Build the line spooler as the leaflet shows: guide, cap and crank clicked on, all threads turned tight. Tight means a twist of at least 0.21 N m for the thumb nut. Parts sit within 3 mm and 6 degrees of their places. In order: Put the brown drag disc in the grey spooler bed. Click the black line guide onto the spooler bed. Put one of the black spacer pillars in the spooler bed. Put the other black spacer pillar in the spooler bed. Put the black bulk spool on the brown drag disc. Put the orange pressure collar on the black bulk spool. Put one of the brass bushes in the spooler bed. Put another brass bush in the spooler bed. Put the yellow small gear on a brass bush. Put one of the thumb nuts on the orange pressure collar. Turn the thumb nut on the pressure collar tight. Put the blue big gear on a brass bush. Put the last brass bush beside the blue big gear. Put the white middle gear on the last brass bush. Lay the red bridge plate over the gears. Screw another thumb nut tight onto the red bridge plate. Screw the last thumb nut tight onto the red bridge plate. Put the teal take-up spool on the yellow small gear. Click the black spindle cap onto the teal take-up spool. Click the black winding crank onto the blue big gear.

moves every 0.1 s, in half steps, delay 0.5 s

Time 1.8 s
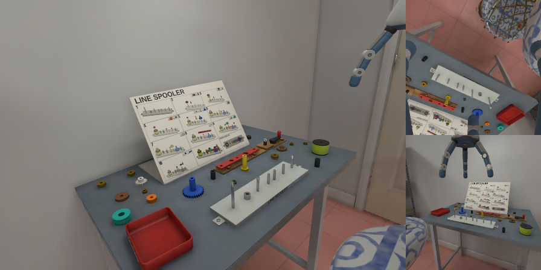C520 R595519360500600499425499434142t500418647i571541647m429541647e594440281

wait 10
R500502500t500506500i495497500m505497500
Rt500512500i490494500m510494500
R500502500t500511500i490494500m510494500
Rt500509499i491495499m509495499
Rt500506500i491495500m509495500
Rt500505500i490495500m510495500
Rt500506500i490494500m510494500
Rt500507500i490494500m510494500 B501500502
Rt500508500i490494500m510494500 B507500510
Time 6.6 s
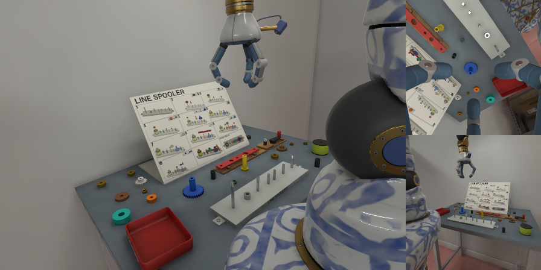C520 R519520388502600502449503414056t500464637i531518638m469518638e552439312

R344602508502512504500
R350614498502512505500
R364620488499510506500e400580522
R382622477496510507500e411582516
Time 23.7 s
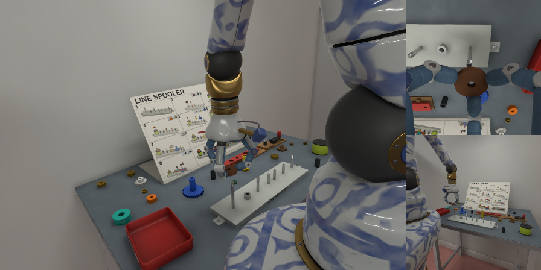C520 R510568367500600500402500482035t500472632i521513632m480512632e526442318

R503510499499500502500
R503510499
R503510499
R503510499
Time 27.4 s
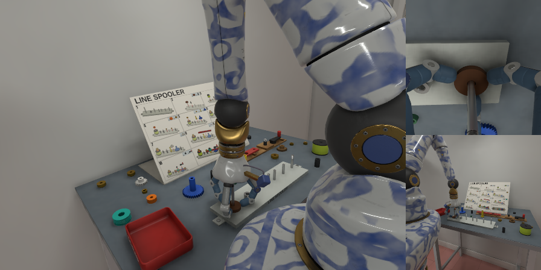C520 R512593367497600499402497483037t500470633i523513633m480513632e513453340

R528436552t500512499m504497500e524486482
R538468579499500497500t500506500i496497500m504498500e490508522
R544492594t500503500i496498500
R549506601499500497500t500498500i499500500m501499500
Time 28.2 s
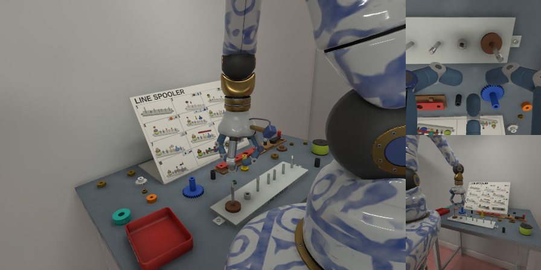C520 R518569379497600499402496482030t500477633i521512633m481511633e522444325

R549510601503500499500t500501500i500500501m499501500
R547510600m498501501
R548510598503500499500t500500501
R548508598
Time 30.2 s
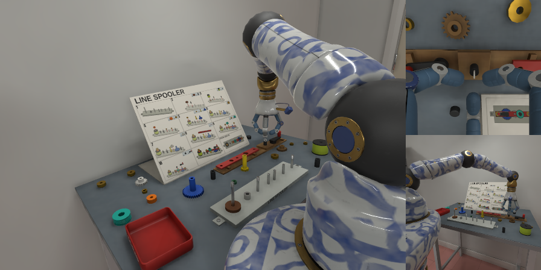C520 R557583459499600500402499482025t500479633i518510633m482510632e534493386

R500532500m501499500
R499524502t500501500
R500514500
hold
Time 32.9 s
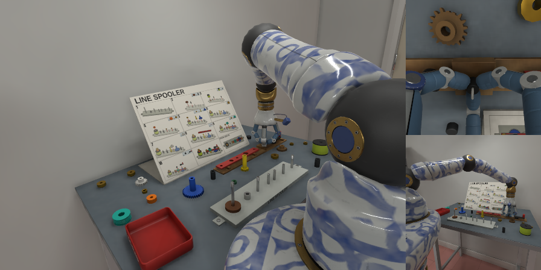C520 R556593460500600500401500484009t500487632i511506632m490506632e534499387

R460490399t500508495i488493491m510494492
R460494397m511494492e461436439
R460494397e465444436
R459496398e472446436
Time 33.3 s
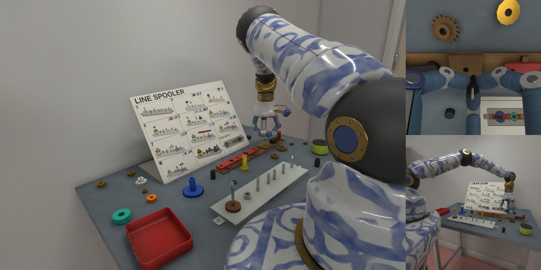C520 R554582455500600501401500484009t500487632i511506632m490506632e529488383

R460496397e480448434
R460496397e485452434
R458496396e488454431
R460494397497498501500e494458433
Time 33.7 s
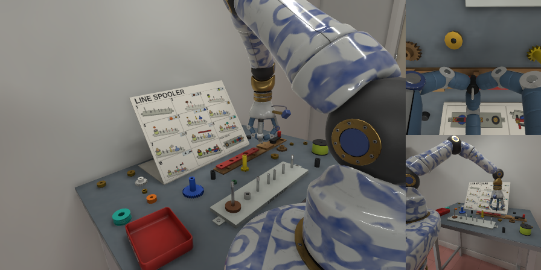C520 R546578434500600502401500484009t500487632i511506632m490505632e521471369

R460496399
R459496398
R460502399
R462508405
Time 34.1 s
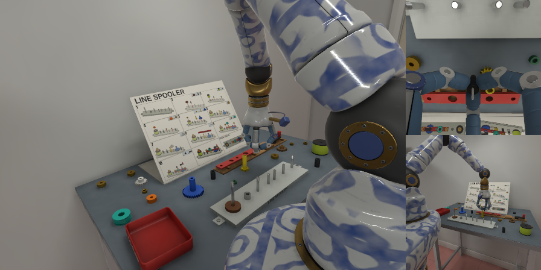C520 R538577413500600502401501484008t500487632i511506632m490506632e517460355

R471518429
R483524456t500505497i492495494m507496495
R491518479
hold
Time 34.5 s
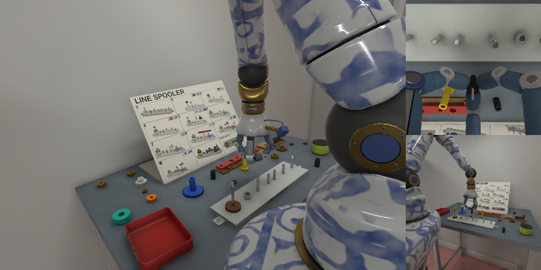C520 R530576394500600501401500483008t500487632i511506632m490506632e517451340

hold
R502500501
hold
R500506500
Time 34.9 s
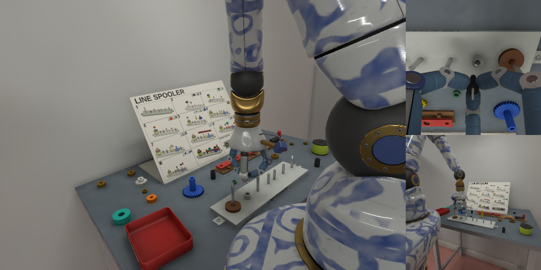C520 R523580376500600501401501483009t500487632i511506632m490506632e518448333

R500510500
R500512500
R500510500
R501510498
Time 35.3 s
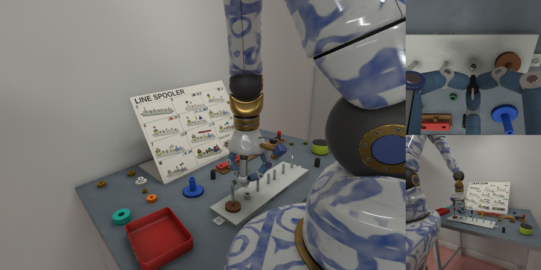C520 R523580375500600500401500483009t500487632i511506632m490506632e517448333

R501512498
R500512500
R500510500
R500508500
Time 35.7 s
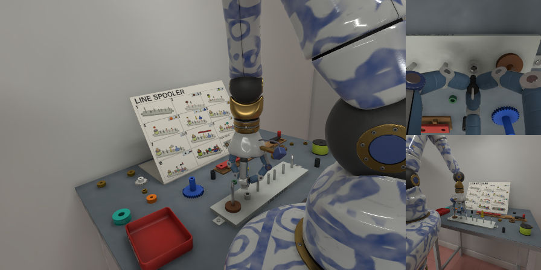C520 R523582376500600500401500483009t500487632i511506632m490506632e517449335

R500508500e494506506
R500506500e494506506
R500504500e497504505
R500504500e500502504
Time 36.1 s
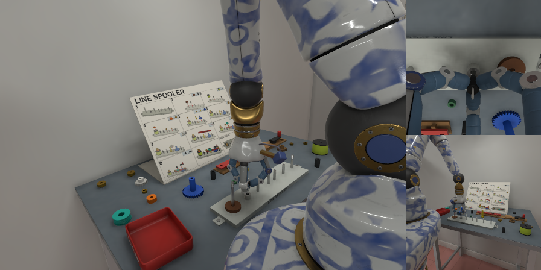C520 R523585375500600500401500483009t500487632i511506632m490506632e516450337

R500504500e500504504
R500506500e499504506
R500508500e499506511
R500508500e500506509
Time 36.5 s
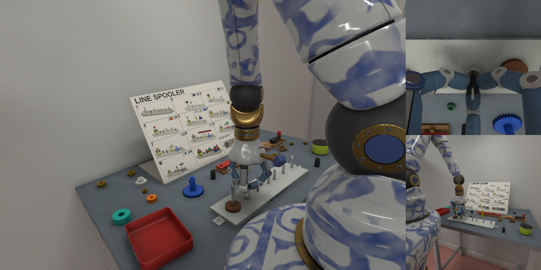C520 R523586375500600500401500483009t500487632i511506632m490506632e515451339

R500506500e501504507
Re501502503
hold
hold
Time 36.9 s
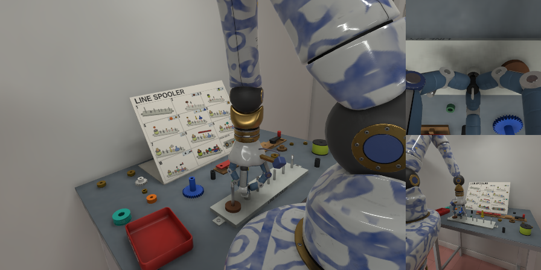C520 R523588375500600500401501483009t500487632i511506632m490506632e515452340

R500504500t500508494i488492490m511494492
R500508500t500510493i485490488m514493490
R500510500
R500512500t500512492i483489486m516492488
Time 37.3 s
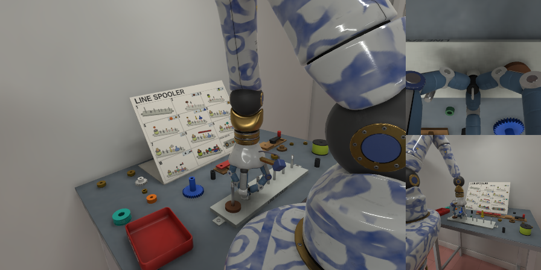C520 R523589375500600500401500483009t500487632i511506632m490506632e515452341

R500514500t500513491i481488483m518490485
R500514500t500515490i479488482m520489482
hold
Ri479488482
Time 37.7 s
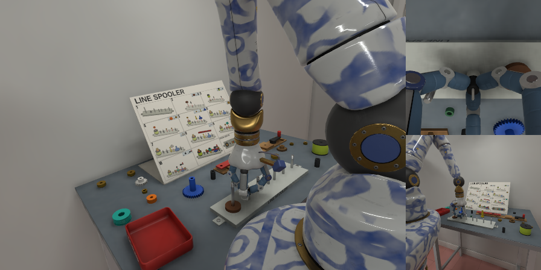C520 R523589375500600500401500483009t500487631i511506632m490506632e515453342

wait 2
R500508500
R500502500
R500498500497500501500
R500494500
R500494500500500500500t500513491i481489483m518489484
Rt500511492i483490486m515491486
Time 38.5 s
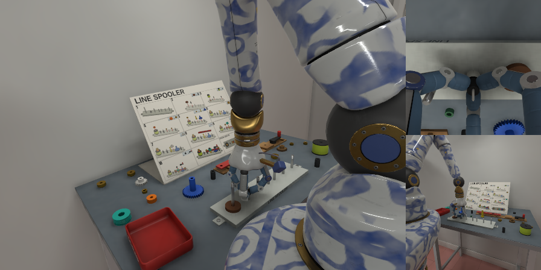C520 R523590375500600501401500483009t500487631i511506631m490506631e515453342

Rt500512491i482489484m517490484
Rt500514489i480488481m519489482
Ri479488480m520489481
R502498501
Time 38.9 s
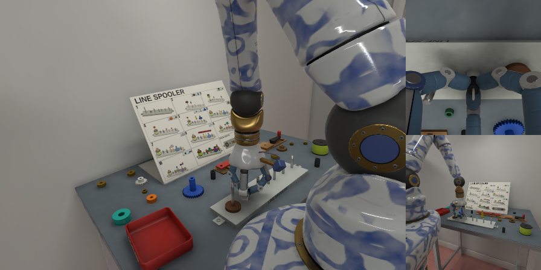C520 R523589375500600499401500483008t500488631i511506632m490506632e515453342

R500500500t500511491i483490485m516491486
Rt500504498i494496496m506496496
R500498500t500499500i500500501m499500500
Rt500498500i501501500m499501500
R502494501t500498500i502501500m498501500
R502474501t500498499i502501499
R500448500t500497500i503502499m497502500
R497420501
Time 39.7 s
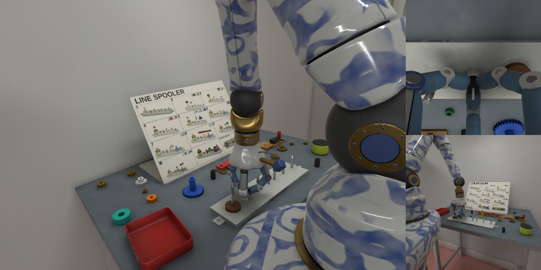C520 R523589375500600500401500483008t500487632i511506632m490506632e515453342

R492410509i502501500m497502500e527466423
R475438541t500496500i504502500m495503500
R453478575t500496501i504502500
R440510595
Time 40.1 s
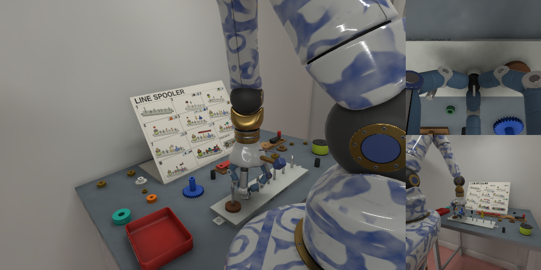C520 R523587375500600500401500483014t500485632i513508633m488507632e515451339

R438522594
R440530590t500499500
R444538583
R457542563e459552548
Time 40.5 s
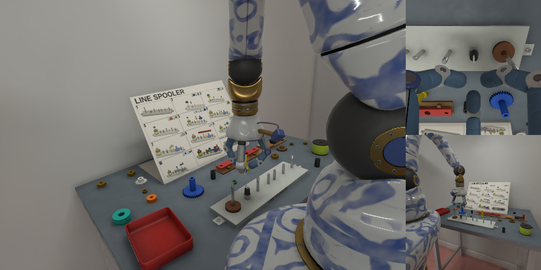C520 R521571379499600500402499483021t500482632i516509633m484509632e519446327

R474540538
R487524518
R496508507
hold
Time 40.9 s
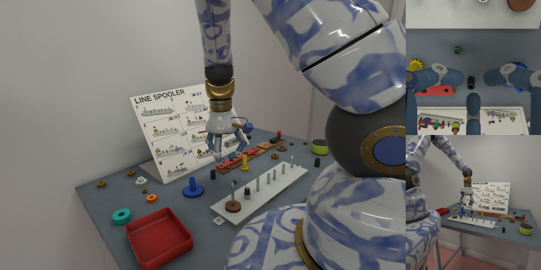C520 R508575398501600499401500483027t500478633i519511633m481511633e506456339

hold
R500514500
R498528499502500501500
R497538501
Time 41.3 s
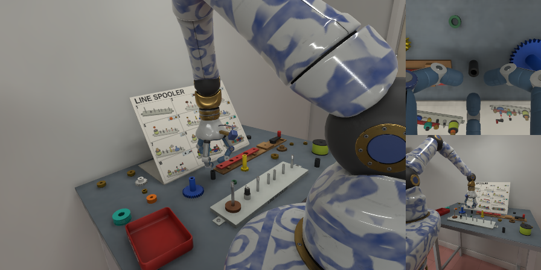C520 R502583407500600499401500483028t500478633i519511633m481511633e500465347

R499540502t500501500
R500536500t500503499i497498498m503498498
R500526500t500501500i499499500m501499500
R500514500t500502499i497499499m503498499
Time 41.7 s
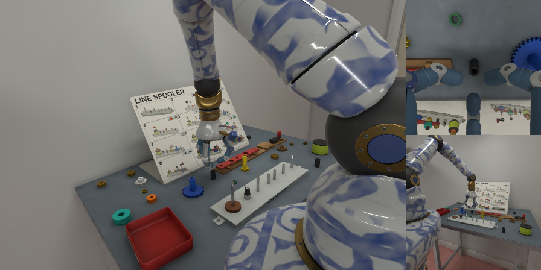C520 R502584408500600500401500483028t500478633i519511633m481511633e500465348

Rt500500501i500500501m500500501
hold
Rm499501501
Rt500503500i498499500m502499500
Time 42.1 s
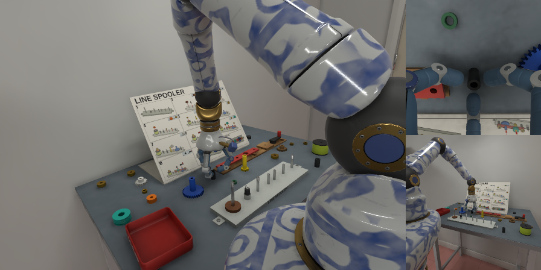C520 R502592408500600500401500483026t500479632i519511632m482511632e499469352

R500500500t500502499i498499499m502499499
R500502500t500504497i495497497m505497497
Rt500504500i497498500m504498500
Ri497498501m503498501
Rt500503502i498499502m502499502
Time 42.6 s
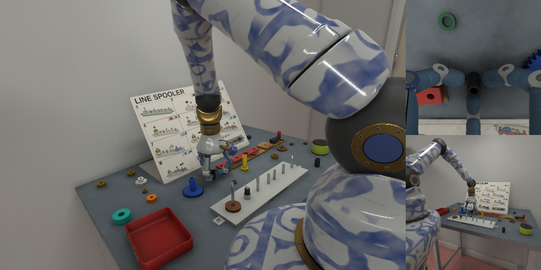C520 R502593408500600500401500483024t500480633i517510632m483510633e499470353

Rt500499501i496498501
Rt500501498i498499498m503498498
Rt500504496i495497495m506497495
Rt500506496i494496494m507496494
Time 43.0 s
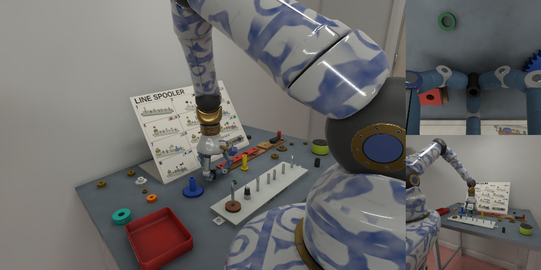C520 R502594408500600500401500483015t500485632i514508631m487508631e499470353

hold
hold
R508476493
R519454483
R540442465e525450459
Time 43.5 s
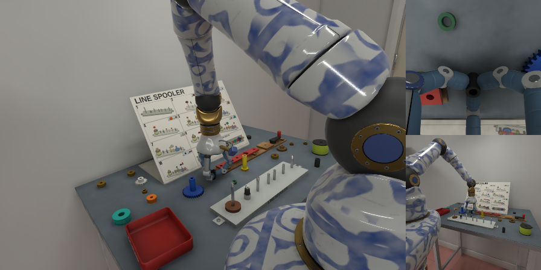C520 R502594408500600500401500483011t500486632i512507631m488507632e499470353

R561440449i493496496m507496496
R575444437501498498500
R581448433
R581454433498498499500
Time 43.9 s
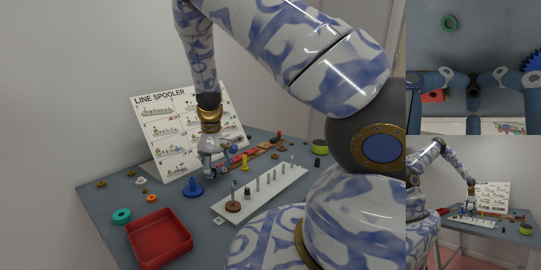C520 R503591407500600501401500483011t500486631i512507631m489506631e499469352

R578462436
R562484448e538474469
R544504463
R521510482498498496500
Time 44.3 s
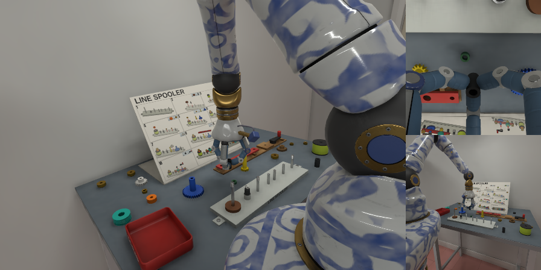C520 R516579396499600502402500482011t500486632i512507631m489506631e508456342

hold
R501500498
hold
R500500500
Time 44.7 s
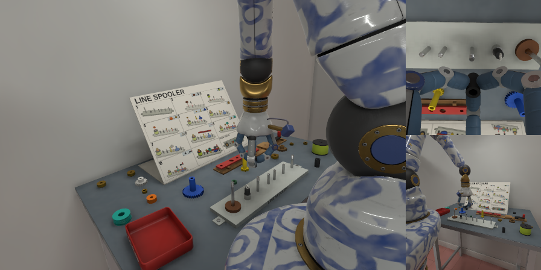C520 R530573383499600502402499482011t500486632i512507631m489506631e521447333

R500506500
R500510500
R499512502
R499510502
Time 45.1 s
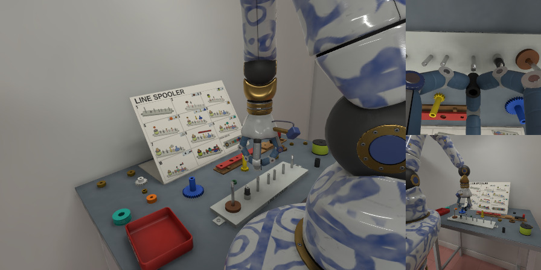C520 R532574382500600501402500481011t500486632i512507631m489506631e521446333

R499510502499500502500
R501512503
R501512503
R500510500
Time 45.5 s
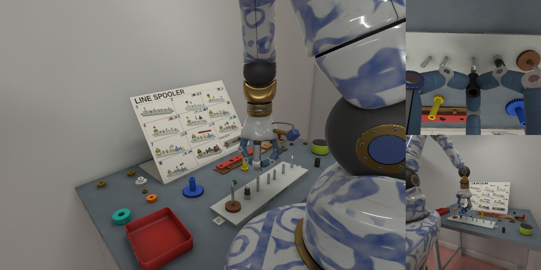C520 R532575382500600500402500481011t500486632i512507631m489506631e521447334

R499506497
R500504500
R500504500
R500504500
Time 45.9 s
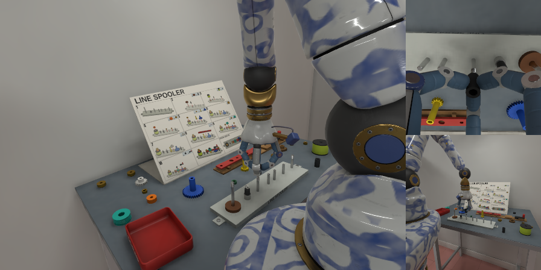C520 R532578383500600500402500481011t500486632i512507631m489506631e520448336

R500504500
R500504500
R500508500
R500510500
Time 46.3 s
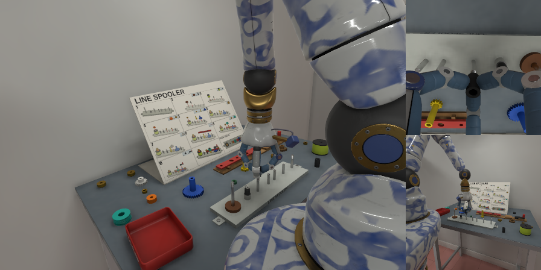C520 R532579383500600500402500481011t500486632i512507631m489506631e519449338

R500508500
R500504500
R500502500
hold
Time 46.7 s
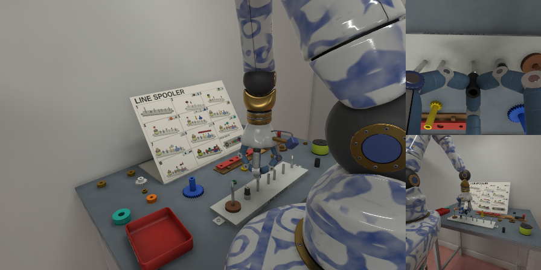C520 R531580382500600500402500481011t500486632i512507631m489506631e519449339

hold
R500510500
R500522500
R500532500i493496495m506495495
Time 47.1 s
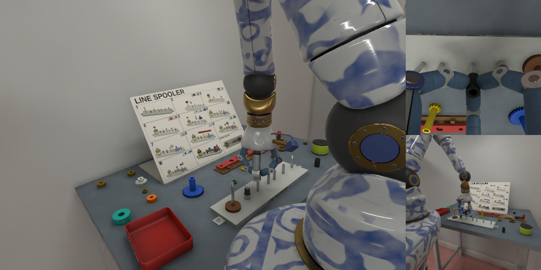C520 R531582382500600500402500481011t500486632i512507631m489506631e519450340

R500534500
R500530500
R500522500
R500512500
hold
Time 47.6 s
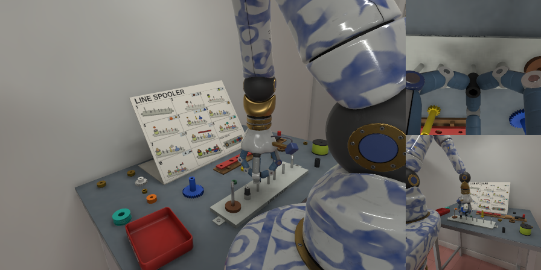C520 R532584383500600500402500481011t500486632i512507631m489506631e518451342

hold
R500498500t500504498i495496497m505497497
Rt500501499i498499499m502499499
R500496500t500499500i501500500m499500500
